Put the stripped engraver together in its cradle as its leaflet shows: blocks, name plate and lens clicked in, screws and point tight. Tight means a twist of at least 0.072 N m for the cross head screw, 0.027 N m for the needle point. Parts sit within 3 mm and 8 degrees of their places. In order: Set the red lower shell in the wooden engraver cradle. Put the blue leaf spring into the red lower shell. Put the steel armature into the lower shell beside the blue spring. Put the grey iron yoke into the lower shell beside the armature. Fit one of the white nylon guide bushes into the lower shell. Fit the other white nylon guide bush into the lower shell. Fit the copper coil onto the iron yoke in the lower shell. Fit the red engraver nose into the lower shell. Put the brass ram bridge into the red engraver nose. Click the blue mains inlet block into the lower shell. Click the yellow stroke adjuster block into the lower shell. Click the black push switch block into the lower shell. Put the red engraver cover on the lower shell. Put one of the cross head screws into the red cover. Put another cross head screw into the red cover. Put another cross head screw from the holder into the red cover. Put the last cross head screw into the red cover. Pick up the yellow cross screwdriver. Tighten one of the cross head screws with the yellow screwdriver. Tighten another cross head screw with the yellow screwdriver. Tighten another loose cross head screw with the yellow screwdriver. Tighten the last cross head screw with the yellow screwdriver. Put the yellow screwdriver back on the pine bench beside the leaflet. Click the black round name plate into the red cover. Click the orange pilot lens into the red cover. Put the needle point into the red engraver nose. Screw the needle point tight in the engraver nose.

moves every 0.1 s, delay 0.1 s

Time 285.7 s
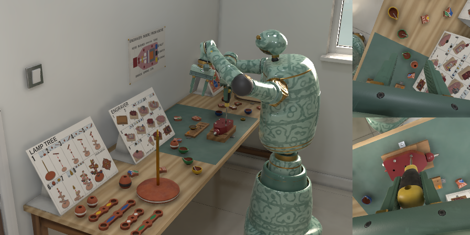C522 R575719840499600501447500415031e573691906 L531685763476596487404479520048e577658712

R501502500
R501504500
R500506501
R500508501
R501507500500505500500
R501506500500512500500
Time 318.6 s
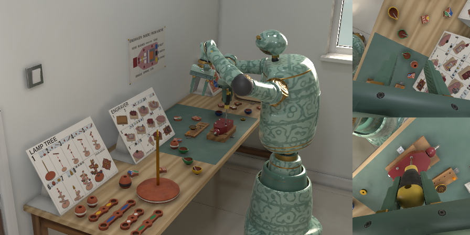C522 R575722840499600499419499441031e573692908 L531685763476596487404479520048e577658712

R500502500500503500500
R500501500500495500500
R500500500500490500500
R500499500500492500500
R501497500
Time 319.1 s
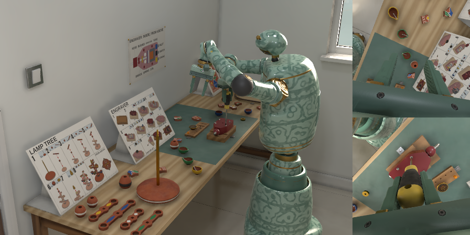C522 R575722840500600499420499440031e573692908 L531685763476596487404479520048e577658712

R501495500
R501494500
hold
R500498500
hold
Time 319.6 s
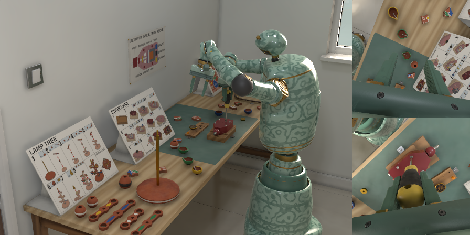C522 R575720840500600499421499439031e573690908 L531685763476596487404479520048e577658712

hold
R501492500500496500500
R500487502500493500500
R495490512500495500500
R491496525
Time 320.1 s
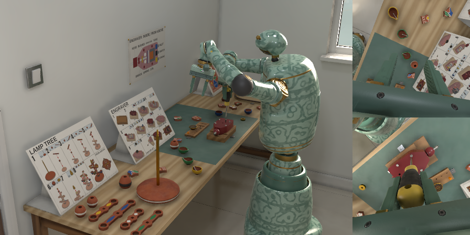C522 R574717841500600499425499434031e573688908 L531685763476596487404479520048e577658712

R488499531500499500500
R488499531e510506525
R488499531501500500500
R489500529
R494502518
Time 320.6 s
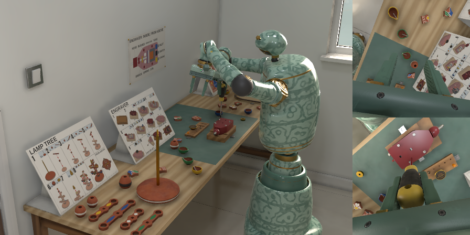C522 R568716857500600499426499433031e578690921 L531686763476596487404479520048e577658712

R499503506
R500502500
hold
R501500500
hold
